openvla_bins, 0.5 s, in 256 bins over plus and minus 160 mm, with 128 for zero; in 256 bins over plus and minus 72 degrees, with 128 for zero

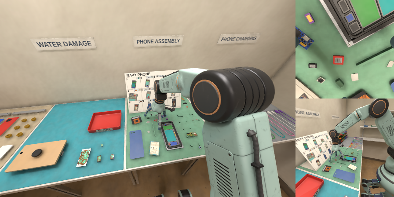R 60 138 682, -7 81 59, -77 33 -54, 142, tips 0 -82 146, 71 41 147, -71 41 147. Base. Camera 576, 0 -77 -64

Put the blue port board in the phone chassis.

128 135 134 128 128 128 255 128 128 128 128 128 128 128 128 128 128 128 128
